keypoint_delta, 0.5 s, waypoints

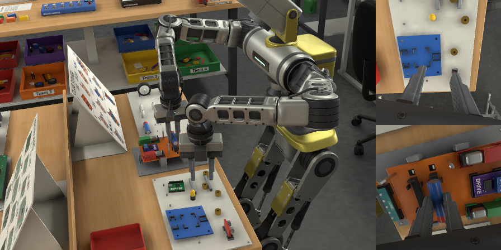R -90 875 1348, 0 100 0, -97 0 -24, 17. L 0 798 1031, 0 100 0, 100 0 -2, 38. Base. Camera 948, -2 53 85, 100 5 0

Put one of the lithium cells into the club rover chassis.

R500513500484500496516500504 L500500500 B500500500
